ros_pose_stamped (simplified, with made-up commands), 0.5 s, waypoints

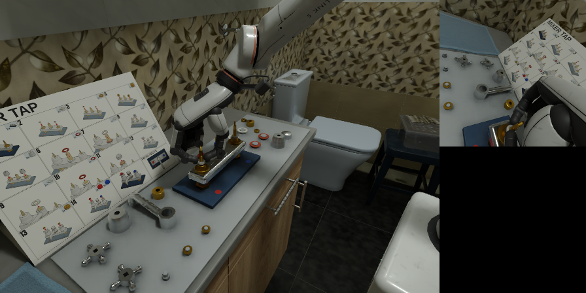R 593 178 95, -3 3 -100, 58 82 1, 3, tips 25 48 155, 26 80 157, 9 62 95, -14 59 85, -30 57 77. Base. Camera 192 515 453, 60 -61 -52, -72 -69 -2
pose: {position: {x: 0.5933, y: 0.1778, z: 0.0955}, orientation: {x: -0.303, y: -0.953, z: -0.011, w: 0.022}}
gripper: {position: 0.0026}
thumb: {thumb_x: 0.0245, thumb_y: 0.0476, thumb_z: 0.1552}
index: {index_x: 0.0263, index_y: 0.0805, index_z: 0.1574}
middle: {middle_x: 0.0090, middle_y: 0.0625, middle_z: 0.0952}
ring: {ring_x: -0.0142, ring_y: 0.0592, ring_z: 0.0853}
little: {little_x: -0.0302, little_y: 0.0574, little_z: 0.0772}
base: {forward: 0.0000, left: 0.0000, turn_left: 0.000}

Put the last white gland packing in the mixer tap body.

pose: {position: {x: 0.5933, y: 0.1781, z: 0.0905}, orientation: {x: -0.303, y: -0.953, z: -0.011, w: 0.020}}
gripper: {position: 0.0013}
thumb: {thumb_x: 0.0255, thumb_y: 0.0475, thumb_z: 0.1552}
index: {index_x: 0.0263, index_y: 0.0794, index_z: 0.1573}
middle: {middle_x: 0.0091, middle_y: 0.0625, middle_z: 0.0943}
ring: {ring_x: -0.0143, ring_y: 0.0593, ring_z: 0.0852}
little: {little_x: -0.0296, little_y: 0.0573, little_z: 0.0773}
base: {forward: 0.0000, left: 0.0001, turn_left: 0.000}
